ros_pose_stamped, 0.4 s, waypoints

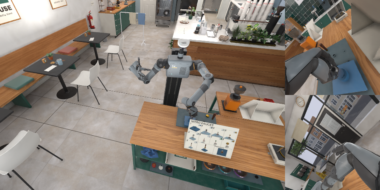R 418 -366 515, 42 91 1, 90 -41 -10, 96, tips 17 -13 122, 29 106 123, 6 107 125, -18 107 121. L 599 148 136, 1 0 -100, 11 -99 0, 19, tips 17 -29 123, 25 -64 124, 6 -65 124, -13 -41 59. Base. Camera 1649 -282 1315, -74 -8 -67, -11 99 0
right_pose: {position: {x: 0.4180, y: -0.3656, z: 0.5147}, orientation: {x: -0.610, y: -0.350, z: -0.580, w: 0.412}}
right_gripper: {position: 0.0960}
right_thumb: {thumb_x: 0.0168, thumb_y: -0.0127, thumb_z: 0.1219}
right_index: {index_x: 0.0291, index_y: 0.1060, index_z: 0.1235}
right_middle: {middle_x: 0.0056, middle_y: 0.1070, middle_z: 0.1246}
right_ring: {ring_x: -0.0180, ring_y: 0.1068, ring_z: 0.1211}
left_pose: {position: {x: 0.5993, y: 0.1484, z: 0.1364}, orientation: {x: 0.999, y: 0.054, z: 0.007, w: 0.002}}
left_gripper: {position: 0.0189}
left_thumb: {thumb_x: 0.0174, thumb_y: -0.0290, thumb_z: 0.1232}
left_index: {index_x: 0.0251, index_y: -0.0640, index_z: 0.1245}
left_middle: {middle_x: 0.0056, middle_y: -0.0648, middle_z: 0.1241}
left_ring: {ring_x: -0.0133, ring_y: -0.0412, ring_z: 0.0594}
base: {forward: 0.0000, left: 0.0000, turn_left: 0.000}

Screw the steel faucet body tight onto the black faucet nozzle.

right_pose: {position: {x: 0.4169, y: -0.3653, z: 0.5153}, orientation: {x: -0.610, y: -0.350, z: -0.579, w: 0.412}}
left_pose: {position: {x: 0.5980, y: 0.1485, z: 0.1370}, orientation: {x: 0.927, y: -0.374, z: 0.003, w: -0.001}}
left_gripper: {position: 0.0035}
left_thumb: {thumb_x: 0.0165, thumb_y: -0.0355, thumb_z: 0.1222}
left_index: {index_x: 0.0251, index_y: -0.0591, index_z: 0.1235}
left_middle: {middle_x: 0.0056, middle_y: -0.0619, middle_z: 0.1233}
left_ring: {ring_x: -0.0133, ring_y: -0.0422, ring_z: 0.0574}
base: {forward: 0.0000, left: 0.0000, turn_left: 0.001}
